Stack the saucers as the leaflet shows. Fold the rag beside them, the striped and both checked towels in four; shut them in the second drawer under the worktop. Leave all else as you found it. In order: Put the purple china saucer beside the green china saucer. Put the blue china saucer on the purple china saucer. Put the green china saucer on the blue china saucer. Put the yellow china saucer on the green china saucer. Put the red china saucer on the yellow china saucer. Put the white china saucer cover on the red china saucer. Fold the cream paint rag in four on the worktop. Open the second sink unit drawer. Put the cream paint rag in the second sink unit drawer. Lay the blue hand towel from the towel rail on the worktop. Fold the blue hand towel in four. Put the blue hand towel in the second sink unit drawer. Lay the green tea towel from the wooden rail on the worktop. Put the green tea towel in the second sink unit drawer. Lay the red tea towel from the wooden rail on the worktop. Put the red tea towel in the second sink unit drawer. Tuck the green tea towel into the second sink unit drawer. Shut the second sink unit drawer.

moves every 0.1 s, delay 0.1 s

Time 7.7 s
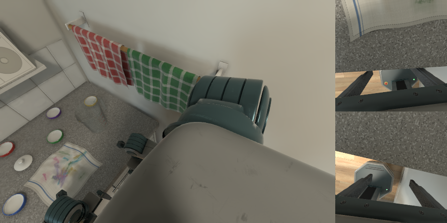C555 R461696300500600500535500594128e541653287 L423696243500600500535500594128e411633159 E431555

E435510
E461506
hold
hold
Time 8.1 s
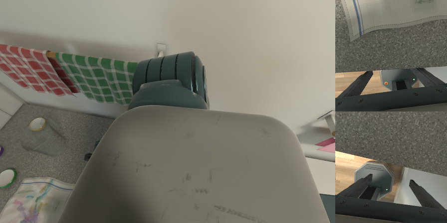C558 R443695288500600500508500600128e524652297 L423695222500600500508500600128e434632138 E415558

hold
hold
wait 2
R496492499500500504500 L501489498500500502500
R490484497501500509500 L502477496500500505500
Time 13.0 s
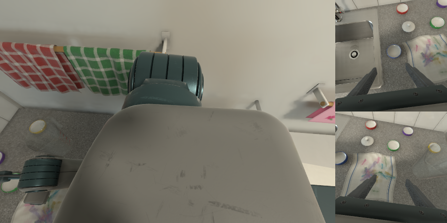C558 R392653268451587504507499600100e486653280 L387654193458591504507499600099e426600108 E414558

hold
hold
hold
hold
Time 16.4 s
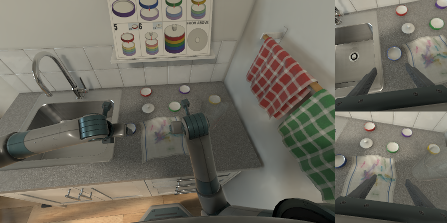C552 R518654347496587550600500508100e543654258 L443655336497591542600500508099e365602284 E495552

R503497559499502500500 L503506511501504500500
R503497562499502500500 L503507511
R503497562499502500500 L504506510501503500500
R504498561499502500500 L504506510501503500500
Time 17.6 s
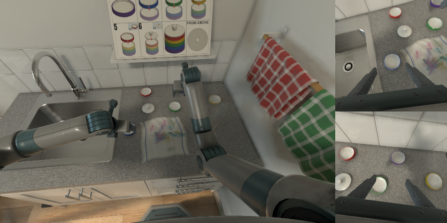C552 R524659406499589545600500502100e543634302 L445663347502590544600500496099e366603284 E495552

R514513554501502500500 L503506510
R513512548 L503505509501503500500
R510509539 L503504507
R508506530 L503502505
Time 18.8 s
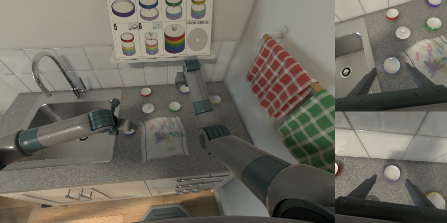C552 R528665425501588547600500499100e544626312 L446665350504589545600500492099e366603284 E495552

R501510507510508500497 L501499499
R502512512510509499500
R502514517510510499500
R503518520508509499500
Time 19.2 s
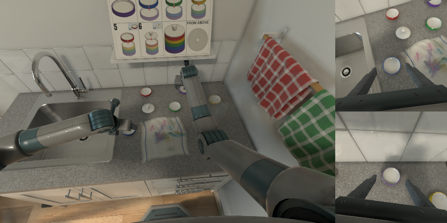C552 R528669429507583556599500489100e542628309 L446665350504589545600500492099e367603285 E495552

R503521520506507500500
R503519516
R502515511
hold
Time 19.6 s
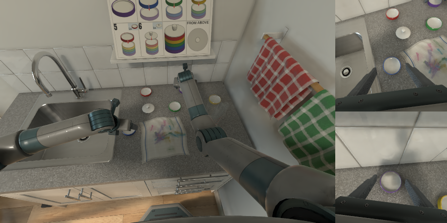C552 R528675435510580559599500483097e541626311 L446665350504589545600500492099e367603284 E495552

hold
hold
R501499499
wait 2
R501499499500500500495
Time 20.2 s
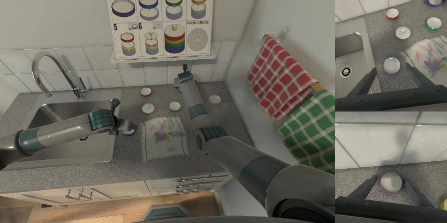C552 R529676435510580559599500483097e541625312 L446665350504589545600500492099e367603285 E495552

hold
R501499499500500500495
hold
R501499499500500500495
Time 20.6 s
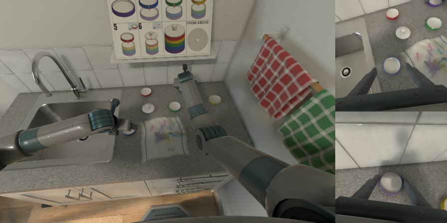C552 R529676436510580559599500483087e541625312 L446665350504589545600500492099e367603285 E495552

hold
R501499499500500500495
hold
R501498498500500500495
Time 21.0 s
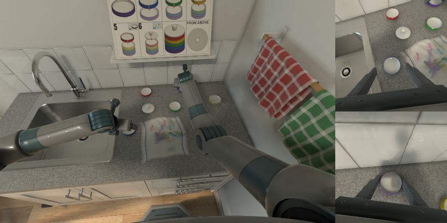C552 R529677436510580559599500483077e541625312 L446665350504589545600500492099e367603285 E495552

hold
R501498499500500500495
hold
hold
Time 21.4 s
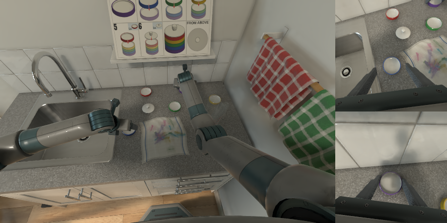C552 R529677435510580559599500483075e541625312 L446665350504589545600500492099e367603284 E495552

hold
R497494494
R491489490
R482487484
R475488480
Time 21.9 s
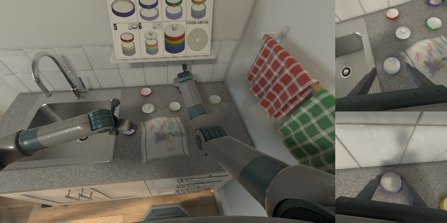C552 R527675434510580559599500483075e540627310 L446665350504589545600500492099e366603284 E495552

R469492477
R465495477
R463498476
R463500477
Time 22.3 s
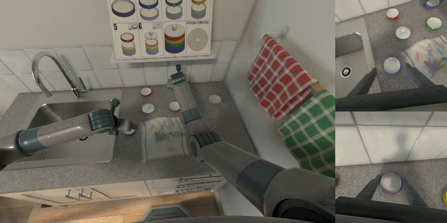C552 R516673427510580559599500483075e533629305 L446665350504589545600500492099e367603285 E495552

R466502479
R471505482e489502492
R477505486e497501497
R483507489e501501500
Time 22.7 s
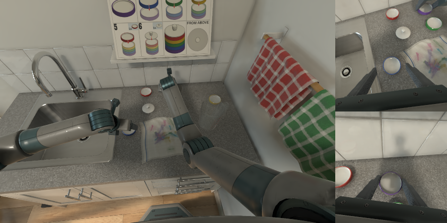C552 R505674421511580559598500483075e529631301 L446665350504589545600500492099e367603285 E495552

R490505493e502500501
hold
hold
hold
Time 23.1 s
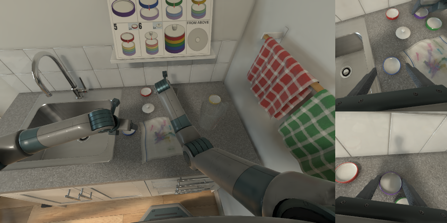C552 R501675419511580559599500483075e529631301 L446665350504589545600500492099e367603285 E495552

hold
R501499499
R501500499
R501501499
R501502499
R501503499
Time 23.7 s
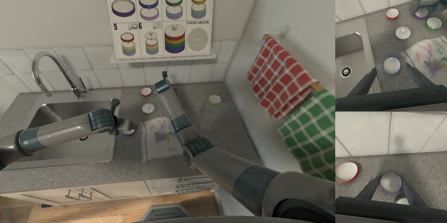C552 R501676419510580559599500483075e529631301 L446665350504589545600500492099e367603285 E495552

hold
R502502499
hold
R501499499
hold
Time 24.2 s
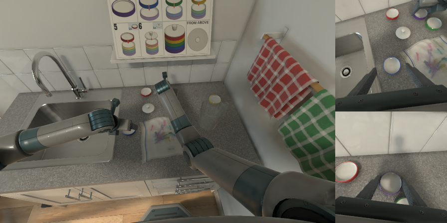C552 R501676419510580559599500483075e529631301 L446665351504589545600500492099e367603285 E495552

hold
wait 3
R502499499500500500519
hold
hold
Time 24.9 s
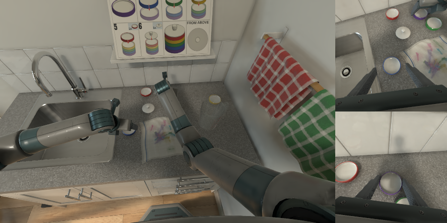C552 R501677419510580559599500483094e529631301 L446665351504589545600500492099e367603285 E495552

hold
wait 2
R501490493 L501500500501501500500
R500480487 L501502501502502500500
R501469478 L501503502504503500500
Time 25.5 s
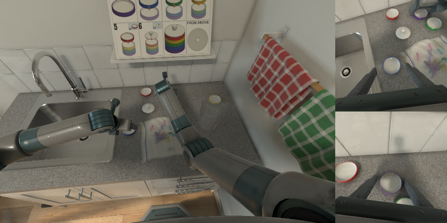C552 R502675418511580559599500483094e529632300 L446665351504589546600500492099e367603284 E495552

R504463472501499500500 L502504502505503499500
R510463467501498500500 L502505502505504499500
R515465463501497500500 L502506503505504499497
R520467461501496500500 L502506503506504500500
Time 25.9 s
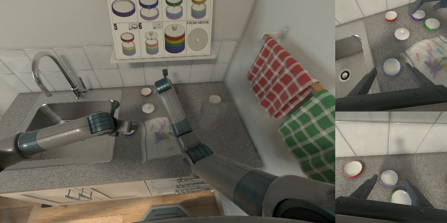C552 R503664409509579560599500484094e530637293 L447667352507587550599499488098e366604282 E495552

R522469460502495500500 L502506504506504500500
R523470460502495500500 L502506503506504500500
R523470459502495499500 L502506503505504499500
R522470458501496499500 L502507503505504499500
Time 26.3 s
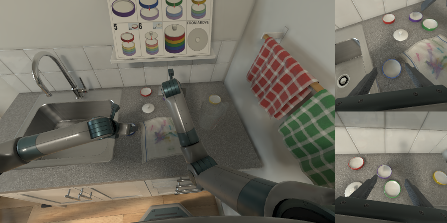C552 R509654396506578562599501490094e535643285 L447669353509583555599500483096e364606279 E495552

R522472457501496499500e517512482 L502507504505504499500
R522473456501496500500 L502509504504503500500
R522475456502496500500 L502510504
R520477458502496500500 L502510504
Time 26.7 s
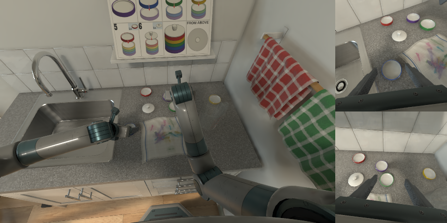C552 R516645382503577564600500495094e541648278 L447672355512580558598500479096e364607277 E495552

R518479462 L502510504501500500500
R515483469501497500500 L501508503
R511487476 L501507502
R507492485 L501504501
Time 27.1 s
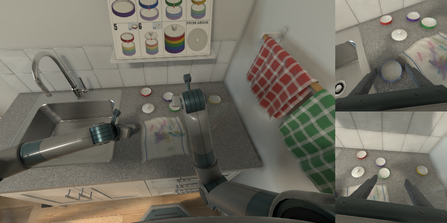C552 R521638371500575566600501499094e544650273 L447676357513580559598500479096e365609277 E495552

hold
hold
hold
hold
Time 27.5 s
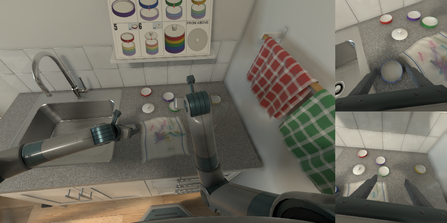C552 R523637368500575566600501499094e544650273 L447677357512580559598500479096e365609277 E495552

L501499499500500500495
hold
hold
L501498499500500500495
hold
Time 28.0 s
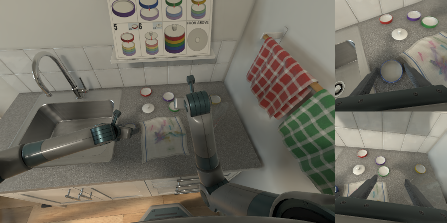C552 R523637368500575566600501499094e544650273 L447677357513580559598500479086e365609277 E495552

L501498499500500500495
hold
L501499500500500500495
hold
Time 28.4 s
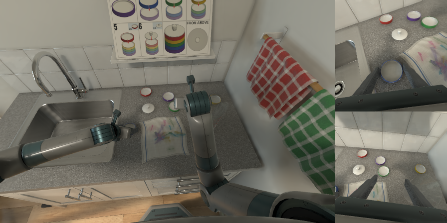C552 R523637368500575566600501499094e544650273 L447676357513580559598500479076e365609277 E495552

L501499499500500500495
L501499499
L501499499500500500495
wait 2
L503489501
L505479504
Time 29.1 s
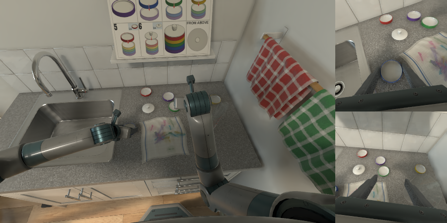C552 R523637368500575566600501499094e544650273 L447676357513580559598500479075e365609277 E495552

L511471511e504489519
L517470517
L526477526500501500500
L532485533500502501500
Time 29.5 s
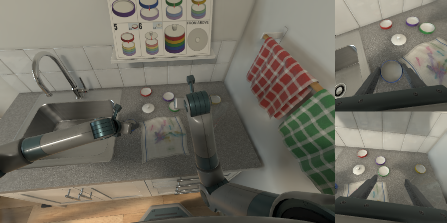C552 R523637368500575566600501499094e544650273 L451668361513580559598500479075e368606284 E495552

L536492538500503500500
L538496540501503500500
L539497540
L540498540501502500500e541499535
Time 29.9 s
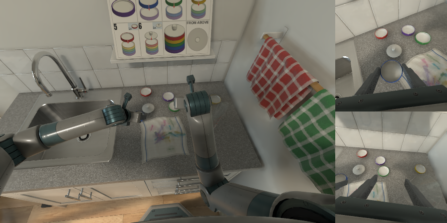C552 R523637368500575566600501499094e544650273 L462666374514580558597500476075e379607295 E495552

L540497540501502500500
L540497541500503500500
L539497541500503500500
L539497541
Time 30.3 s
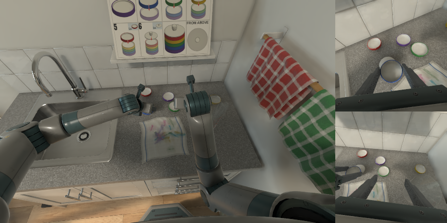C552 R522637368500575566600501499094e544650272 L475666387516580558596500473075e393606306 E495552

L539497540501502500500
L539498540501502500500
L538499541501503500500
L537501540
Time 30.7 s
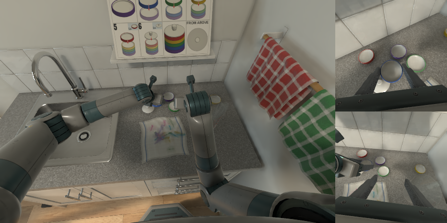C552 R522637368500575566600501499094e544650272 L488666401517580557596500471075e409605314 E495552

L533503538e550490520
L528505534e547490517
L522506528
L516505521
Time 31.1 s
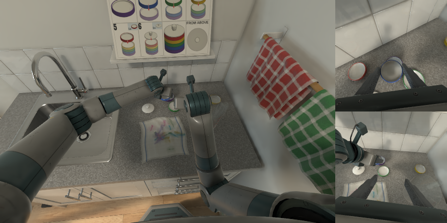C552 R522637368500575566600501499094e544650272 L498667414518580557595500469075e424602320 E495552

L509503512
hold
R500499499
hold
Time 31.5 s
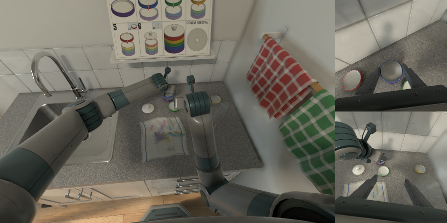C552 R522637368500575566600501499094e544650272 L501669419518580557595500469075e428601321 E495552

hold
hold
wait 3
L499501498
L499504498
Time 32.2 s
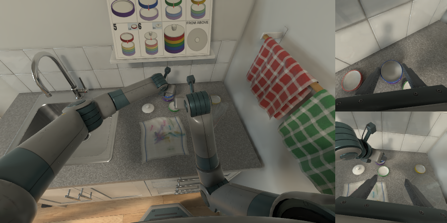C552 R523637368500575566600501499094e544650272 L501669419518580557595500469075e429601321 E495552

L499507498
L500508498
hold
hold
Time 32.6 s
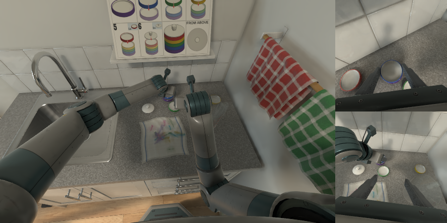C552 R523637368500575566600501499094e544650272 L501672418518580557595500469075e429602320 E495552

hold
L500499498
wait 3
L500500498
L500501498
L500502498
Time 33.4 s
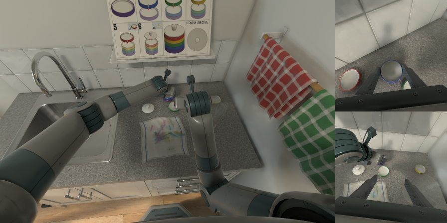C552 R523637368500575566600501499094e544650272 L501672418518580557595500469075e429603320 E495552

L500503499
L500503499
L501503499
L500498499
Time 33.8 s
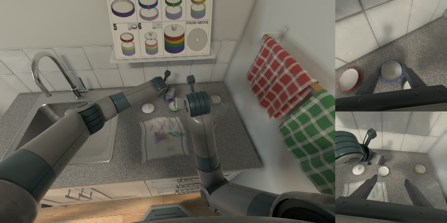C552 R523637368500575566600501499094e544650272 L501673418518580558595500469075e430603320 E495552

hold
hold
hold
hold
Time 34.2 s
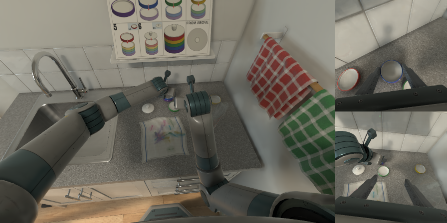C552 R523637368500575566600501499094e544650272 L501673418518580557595500469075e430603320 E495552

hold
L500499498500500500519
hold
hold
hold
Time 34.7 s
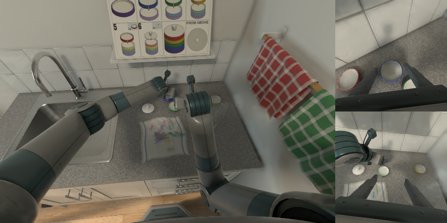C552 R523637368500575566600501499094e544650272 L501673418518580557595500469094e430603320 E495552

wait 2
L497489494
L492480490
L481472485500499500500
L470472481500497500500
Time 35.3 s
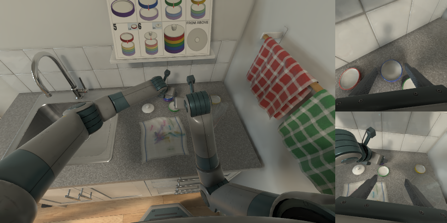C552 R522637368500575566600501499094e544650272 L500670416518580557595500469094e424603320 E495552

L458478479500495500500
L450485479500493500500e453498488
L445490480500492500500
L442492482500492500500
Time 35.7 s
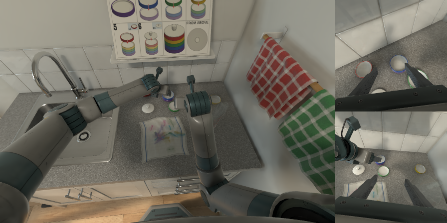C552 R523637368500575566600501499094e544650272 L487663410515580559597500475094e409602316 E495552

L440495485500492500500
L440497488500493500500
L439499491500493501500e460495482
L439499494500494501500
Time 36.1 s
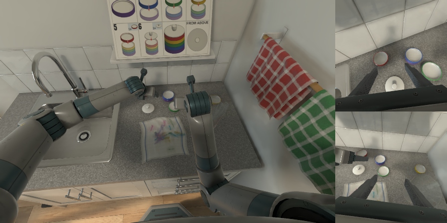C552 R523637368500575566600501499094e544650272 L467662406510579560599500484094e394602309 E495552

L439500495500494500500
L439501496499494500500
L443501496500494500500
L450501496500495500500
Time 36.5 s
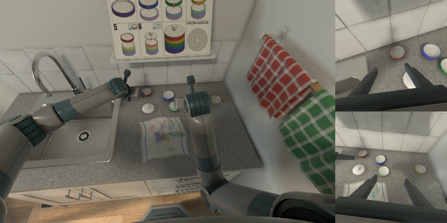C552 R523637368500575566600501499094e544650272 L447662404505580560600500491094e382600303 E495552

L460500497500496500500e480494488
L469499498500497500500e485493492
L481499499
hold
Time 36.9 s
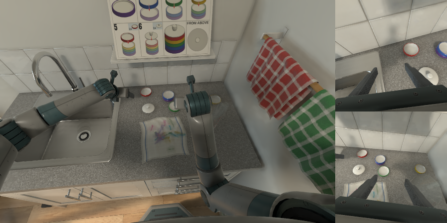C552 R523637368500575566600501499094e544650272 L433662404503580560600500495094e376598299 E495552

L498499499500499501500
hold
hold
hold
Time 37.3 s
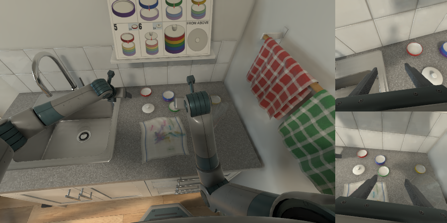C552 R523637368500575566600501499094e544650272 L432663404502580560600500496094e376598299 E495552

R499506504
R496513510499500500500
R493522517498501500500
R490527523498501500500
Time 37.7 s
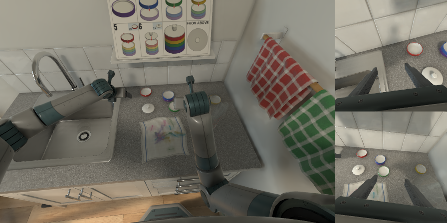C552 R522640370500576565600500499094e544650272 L432663404502580560600501496094e376598299 E495552

R489531526498501500500 L501499499
R488532526498501500500
R488533526498501500500
R488533526
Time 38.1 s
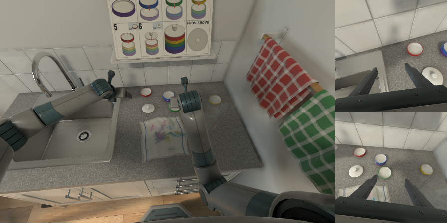C552 R518650379501578563600500498094e542649274 L432663404502580560600501496094e376598299 E495552

R489533527498501500500
R489533527
R490533526
R491534525499500501500
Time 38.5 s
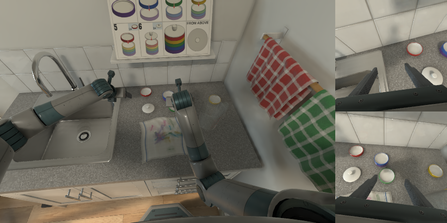C552 R514661388503579561600500496094e540648277 L432663404502580560600501496094e376598299 E495552

R494533521
R496530518
R498525513
R499519509
